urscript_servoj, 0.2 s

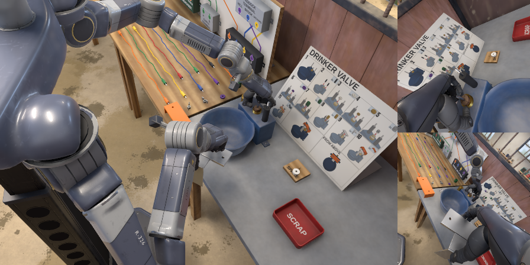R joints 57 52 -95 127 43 -74 21, 364 -65 233, 0 0 -100, 71 71 0, 83, tips 15 -2 125, 24 96 126, 6 96 126, -10 43 56, -22 42 51. L joints 38 69 -102 67 65 -36 15, 617 160 119, 0 0 -100, -91 43 0, 20, tips 17 -22 107, 17 -71 108, 7 -43 74, -10 -40 66, -21 -39 59. Torso joints 718. Base. Camera 225 -578 978, 15 61 -78, 97 -24 -1
servoj([0.9977, 0.9006, -1.6570, 2.2174, 0.7441, -1.2868, 0.3593]) # right
rq_move(35) # right
set_thumb([0.015, -0.002, 0.125]) # right
set_index([0.024, 0.096, 0.126]) # right
set_middle([0.006, 0.096, 0.126]) # right
set_ring([-0.010, 0.043, 0.056]) # right
set_little([-0.022, 0.042, 0.051]) # right
servoj([0.6568, 1.2113, -1.7774, 1.1755, 1.1293, -0.6199, 0.2671]) # left
rq_move(202) # left
set_thumb([0.017, -0.022, 0.107]) # left
set_index([0.017, -0.071, 0.108]) # left
set_middle([0.007, -0.043, 0.074]) # left
set_ring([-0.010, -0.040, 0.066]) # left
set_little([-0.021, -0.039, 0.059]) # left
set_torso([0.718])
set_base([0.000, 0.000, 0.0000])

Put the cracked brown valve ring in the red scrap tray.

servoj([0.9961, 0.9019, -1.6546, 2.2186, 0.7453, -1.2886, 0.3607]) # right
rq_move(74) # right
set_thumb([0.017, 0.037, 0.123]) # right
set_index([0.023, 0.075, 0.127]) # right
set_middle([0.006, 0.077, 0.124]) # right
set_ring([-0.010, 0.044, 0.055]) # right
set_little([-0.021, 0.041, 0.051]) # right
servoj([0.6560, 1.1986, -1.7803, 1.1650, 1.1210, -0.6084, 0.2641]) # left
rq_move(201) # left
set_base([0.000, 0.000, 0.0001])
